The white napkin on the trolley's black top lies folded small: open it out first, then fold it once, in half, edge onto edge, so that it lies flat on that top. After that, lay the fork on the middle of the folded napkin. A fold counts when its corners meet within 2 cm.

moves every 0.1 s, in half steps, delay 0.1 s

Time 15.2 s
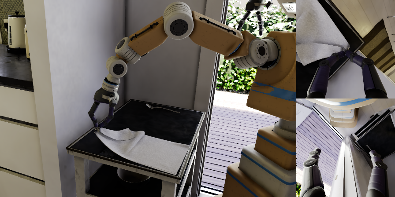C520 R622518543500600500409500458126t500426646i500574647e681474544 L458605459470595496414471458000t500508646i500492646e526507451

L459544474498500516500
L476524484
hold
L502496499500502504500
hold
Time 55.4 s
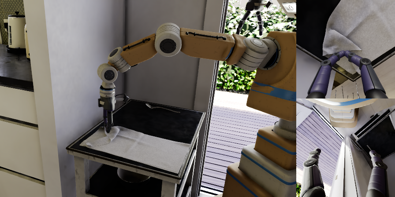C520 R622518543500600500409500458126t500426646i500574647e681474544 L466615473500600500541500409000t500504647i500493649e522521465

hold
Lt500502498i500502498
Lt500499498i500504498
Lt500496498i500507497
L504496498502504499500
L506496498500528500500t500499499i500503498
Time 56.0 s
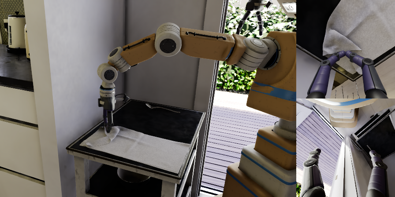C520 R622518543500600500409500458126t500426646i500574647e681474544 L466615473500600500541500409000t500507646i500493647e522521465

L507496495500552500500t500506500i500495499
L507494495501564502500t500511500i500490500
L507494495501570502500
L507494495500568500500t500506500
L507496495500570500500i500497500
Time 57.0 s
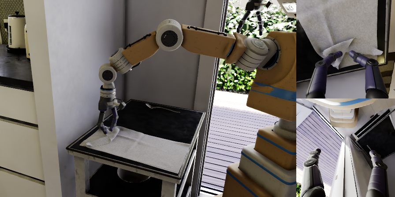C520 R622518543500600500409500458126t500426646i500574647e681474544 L467615472501600500439500421015t500516646i500484646e522517465

L507494495500562500500
L505494496500540500500
hold
L504496498
hold
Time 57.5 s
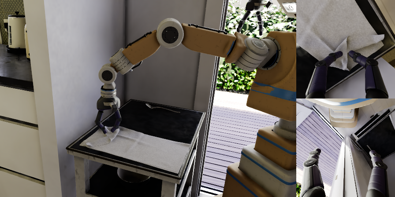C520 R622518543500600500409500458126t500426646i500574647e681474544 L467615471500600500411500455015t500516646i500485646e523516466

L504498498
L504510498
L504522498
L504526498
L504520498
hold
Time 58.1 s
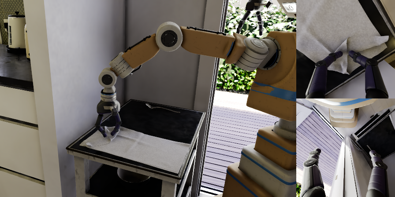C520 R622518543500600500409500458126t500426646i500574647e681474544 L467619471500600500411500454015t500516646i500485646e522519466

hold
hold
Lt500496500i500504500
hold
Lt500495500
Lt500495500i500504500
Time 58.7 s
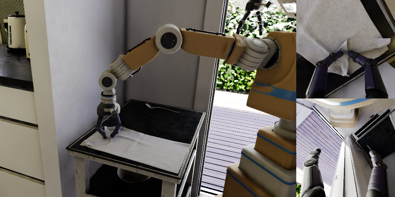C520 R622518543500600500409500458126t500426646i500574647e681474544 L467621471500600500411500454010t500513646i500487646e522520466

Li500504500
Lt500495500
L504498498t500495500i500504500
Lt500495500i500505500
Lt500499500i500503500
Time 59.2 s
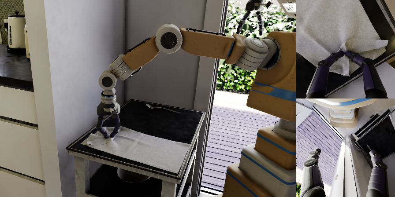C520 R622518543500600500409500458126t500426646i500574647e681474544 L467621471500600500411500454003t500509647i500489647e522520466

Lt500495498i500507498
Lt500492496i500511495
Lt500489495i500515493
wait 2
L498488501
L493476503
L491470504
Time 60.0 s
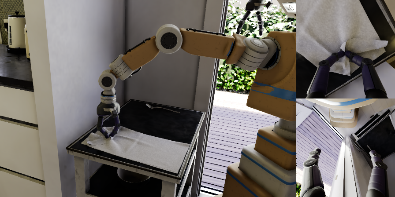C520 R622518543500600500409500458126t500426646i500574647e681474544 L467620471500600500411500454000t500507646i500491647e522521466

L492470501
L496478502
hold
hold
hold
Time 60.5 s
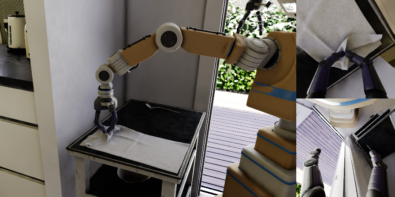C520 R622518543500600500409500458126t500426646i500574647e681474544 L465615472500600500411500454000t500507646i500491647e522519467

L494486502500514506500
L484478509500528511500
L480476515499536513500
L479480517499536513500
L478488520499534513500
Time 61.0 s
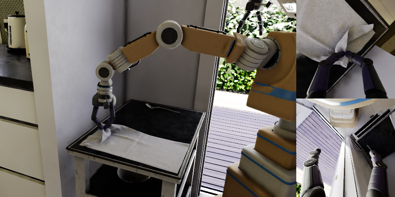C520 R622518543500600500409500458126t500426646i500574647e681474544 L460612474493600501404493473000t500507646i500491647e523517468

L478494520499534513500
L479498522497536514500
L481502523497536514500
L485508526495534515500
L489512526495534515500
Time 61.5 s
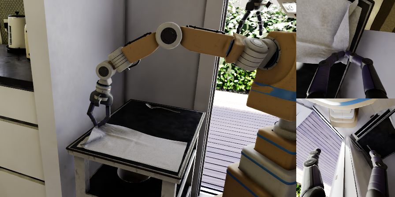C520 R622518543500600500409500458126t500426646i500574647e681474544 L454613480481598503402481505000t500507646i500491647e523518472

L497516523497534512500
L500518520497534512500
L503510512497520508500
L504500505500508504500
hold
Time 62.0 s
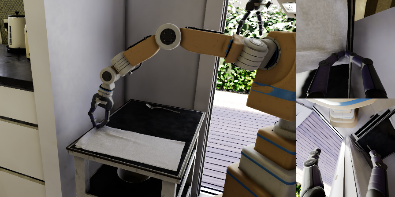C520 R622518543500600500409500458126t500426646i500574647e681474544 L452617486473596505408473530000t500506646i500491647e523520476

L504496498
hold
Li500514494
Lt500495497i500509496
Lt500504499i500499498
Lt500511500i500492500
Lt500511500i500491500
hold
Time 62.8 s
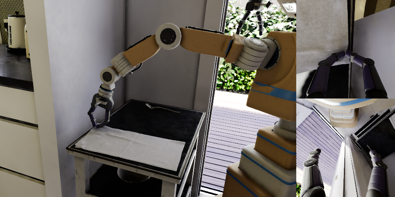C520 R622518543500600500409500458126t500426646i500574647e681474544 L452617486473596505409473530003t500510645i500491646e523520476

hold
hold
hold
hold
L514466492
L527438482499498498500e513440499
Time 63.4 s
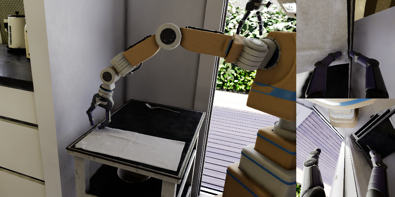C520 R622518543500600500409500458126t500426646i500574647e681474544 L452617486473596505409473530019t500518646i500483647e523520476

L551436466500490494500e517426495
L570454451502480488500e521430487
L579470441503472486500e520440476
L584480436502470484500
L586484436501468482500
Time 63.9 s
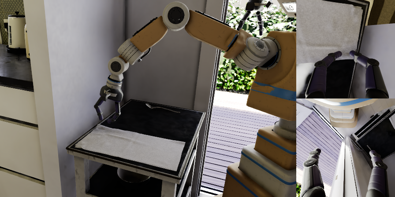C520 R622518543500600500409500458126t500426646i500574647e681474544 L465605476478598503404478518019t500518646i500482647e528501472

L586484436501468482500
L584488436501470482500
L584492436501470482500
L588496435500472485500e514478472
L588498435502474488500e514478477
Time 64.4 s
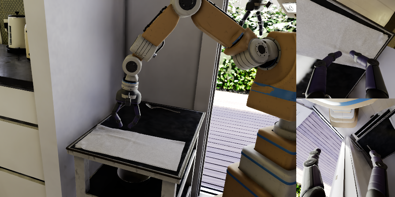C520 R622518543500600500409500458126t500426646i500574647e681474544 L487603459492600501401492489019t500518646i500482647e534490463

L584502436501478493500e513484475
L586508436500480496500
L584516436498482496500
L583522439498482496500
L579528441498482496500
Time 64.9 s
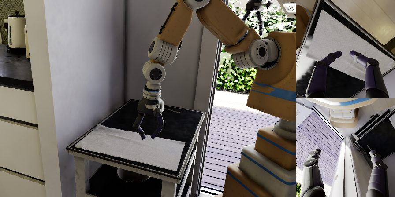C520 R622518543500600500409500458126t500426646i500574647e681474544 L509605442498600501405498469019t500518646i500482647e538485455

L574530445499482498500
L566528450499484498500
L558524458499486498500
L535512474
L514502492
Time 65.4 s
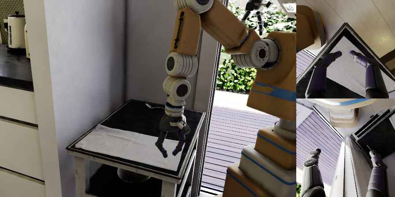C520 R622518543500600500409500458126t500426646i500574647e680474544 L528613428500600500411500455019t500518646i500482647e536490446

hold
hold
hold
hold
L499498498
hold
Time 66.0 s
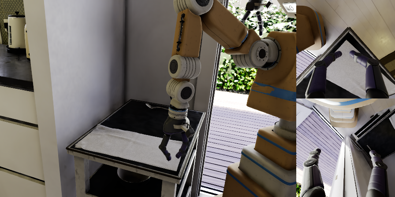C520 R622518543500600500409500458126t500426646i500574647e680474544 L529614427500600500411500454019t500518646i500482647e536490445

hold
hold
L496514495500510500500
L492532492500518500500
L493534494
L498522496500504500500
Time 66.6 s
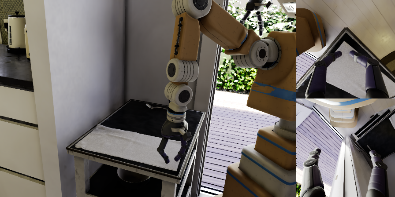C520 R622518543500600500409500458126t500426646i500574647e680474544 L528618426500600500408500460019t500518646i500482647e534494444

L502510499
hold
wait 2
Lt500496500i500504500
hold
Lt500496500i500504500
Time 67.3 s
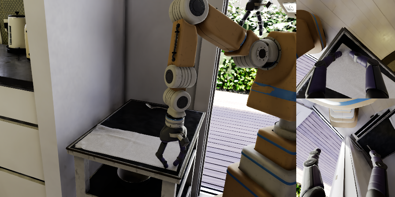C520 R622518543500600500409500458126t500426646i500574647e680474544 L527621426500600500408500462018t500518646i500483646e533497442

Lt500496500i500504500
Lt500496500i500504500
Li500504500
Lt500496500i500504500
Lt500496501i500504501
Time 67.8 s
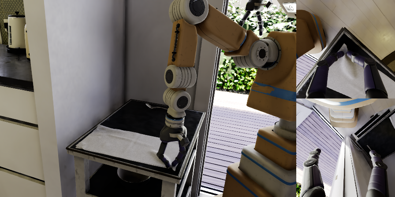C520 R622518543500600500409500458126t500426646i500574647e680474544 L527621426500600500408500462005t500511645i500489646e533497442

Li500504501
Lt500496500i500504500
Lt500495500i500506500
Lt500494500
Lt500497499i500504498
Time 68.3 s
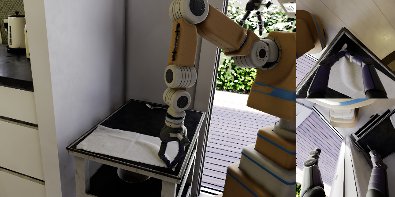C520 R622518543500600500409500458126t500426646i500574647e680474544 L527621426500600500408500462000t500507647i500492647e533497443

Lt500492496i500511495
Lt500488494i500517492
Li500518492
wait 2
L503486503
L504472505e505480517
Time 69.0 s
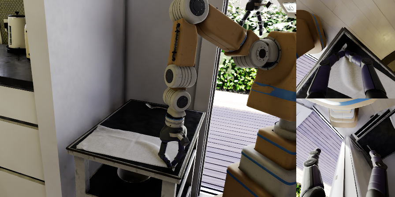C520 R622518543500600500409500458126t500426646i500574647e680474544 L527621426500600500408500462000t500506647i500492647e533497443

L503462507
L505462507
L504476505
L503490501
hold
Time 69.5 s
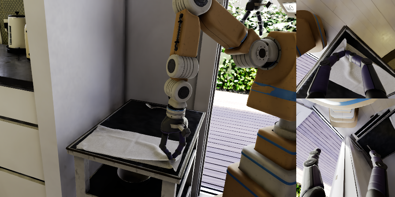C520 R622518543500600500409500458126t500426646i500574647e680474544 L528614427500600500408500462000t500506647i500493648e536491446

hold
hold
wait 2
L505468517500494496500t500487494i500520491
L510438535499488492500t500485493i500522490
L514418548498484490500i500522489
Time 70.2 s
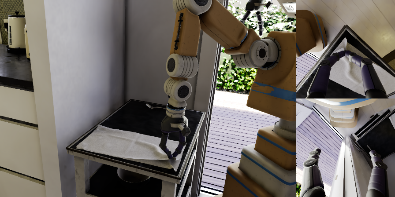C520 R622518543500600500409500458126t500426646i500574647e680474544 L528612429502600500408502460000t500506647i500493648e536489448

L515418550500484489500e550438542
L511436541500486489500e566446466
L508454529501490491500e572470394
L507464521501492493500e559496382
L507466521500494496500t500497498i500506497e539510412
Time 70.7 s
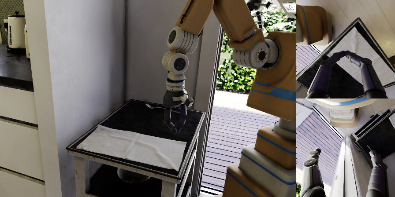C520 R622518543500600500409500458126t500426646i500574647e680474544 L531594440510599500414509449000t500505646i500494648e553474445

L506464526498494494500e524512440
L513456542497486493500t500496498i500508496e519512457
L521446561495478493500t500494497i500510495e514510472
L527448573492472497500t500496498i500507497e500512480
L530458581490468498500t500497498i500506497e479522487
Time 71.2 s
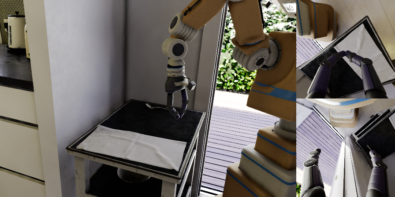C520 R622518543500600500409500458126t500426646i500574647e680474544 L534584450515599500421512439000t500506646i500493647e561476428

L532472586490464498500e456534493
L533484588491464499500e437544505
L533496588491464499500e432536529
L533508588491464499500e435520558
L535520587494466500500e442512572
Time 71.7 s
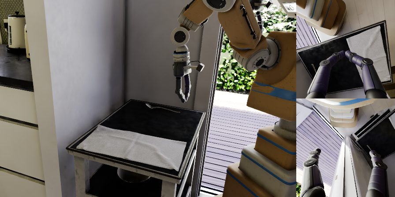C520 R622518543500600500409500458126t500426646i500574647e680474544 L541577472516599495444505417000t500506646i500493647e551483429

L537532587495468504500e446512583
L537548582499468507500t500497498e451514595
L536562576499470509500
L533572568499472509500
L532578560501472508500i500505498
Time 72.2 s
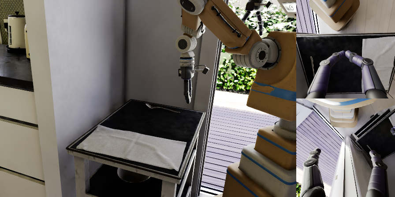C520 R622518543500600500409500458126t500426646i500574647e680474544 L550588494512599494470498405000t500506646i500494647e537486453

L530580555501472508500t500497499
L530580550501472508500e477562605
L528574547501476508500e479574589
L523566540500478506500e489568576
L515542526502486504500i500504498e497544549
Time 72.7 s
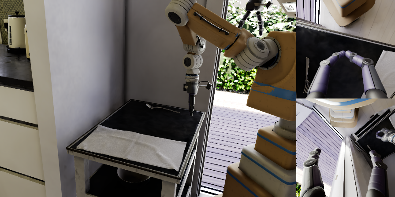C520 R622518543500600500409500458126t500426646i500574647e680474544 L557609509506600494494495400000t500507646i500494647e532498483

Le498520516
Lt500498499
hold
L501496497t500498498
L488488481500510500500t500501499i500501499
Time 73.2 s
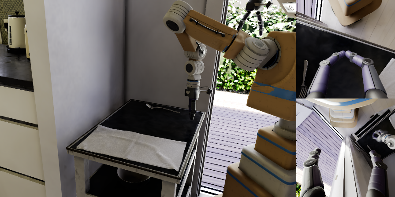C520 R622518543500600500409500458126t500426646i500574647e680474543 L559614512505600495501495400000t500507646i500494647e531503489

L471476458502522499500t500507500i500493500
L462470440504530498500t500513500i500487500
L458470431503534497500
L461474428503534497500t500507500
L464478424503534497500i500497500
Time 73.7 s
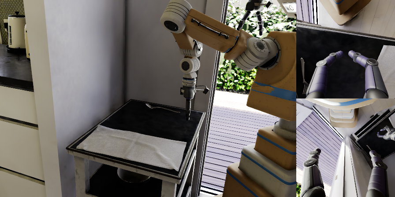C520 R622518543500600500409500458126t500426646i500574647e680474544 L551609501506600497481498402017t500518645i500484647e527502469

L469484426502532499500t500500501
L475490430501530497500t500499500e512528406
L477492429502530499500t500499500i500501500e528488427
L475492421501528502500t500499500e540450440
L475494411501528502500
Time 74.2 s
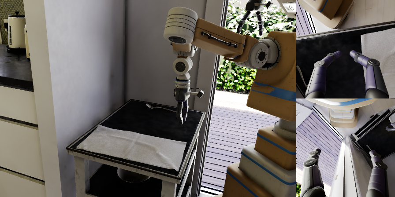C520 R622518543500600500409500458126t500426646i500574647e681474544 L543606483509600498454502412021t500519646i500481647e529507440

L476496406502528504500t500499500i500501500
L474498402502530504500
L475500400500530504500t500499500
L478504403500528504500
L479508405502528506500
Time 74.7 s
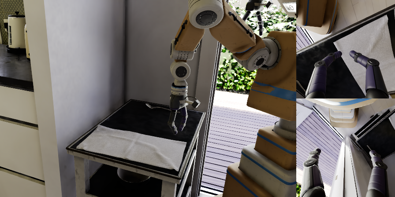C520 R622518543500600500409500458126t500426646i500574647e680474544 L535606459505600498432502427019t500518646i500483647e543493426

L483512403502530504500
L487518408502530504500
L490522415502526504500
L493524422502524504500
L496520439500520504500
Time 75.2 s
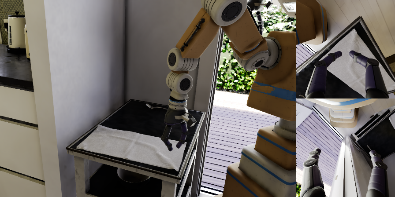C520 R622518543500600500409500458126t500426646i500574647e680474544 L530611435502600500416502446018t500518646i500483647e552492418

L499510468499512503500
L502500490
hold
hold
hold
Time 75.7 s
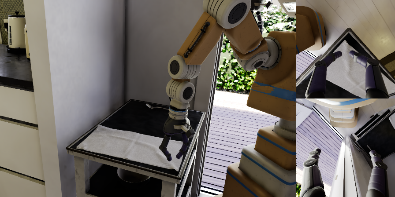C520 R622518543500600500409500458126t500426646i500574647e680474544 L530614426500600500411500454018t500518646i500483647e553493416

L500516500500502500500
L499532503
L497532503500502500500
L501524502
hold
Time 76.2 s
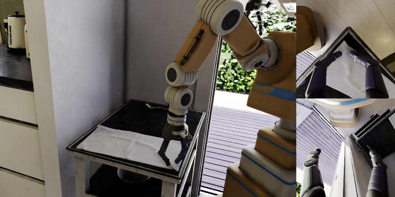C520 R622518543500600500409500458126t500426646i500574647e680474544 L529620427501600500410501456018t500518646i500483647e549498416

L504502498
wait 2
Lt500496500i500504500
hold
Li500504500
Lt500496501i500504501
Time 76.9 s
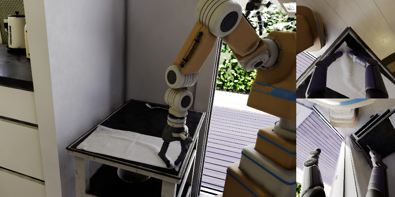C520 R622518543500600500409500458126t500426646i500574647e680474544 L529621427500600500410500456013t500515645i500485646e548499416

Li500504501
Lt500496500i500504500
Lt500495500i500505500
Lt500495500i500505500
Li500505500
Lt500498499i500503499
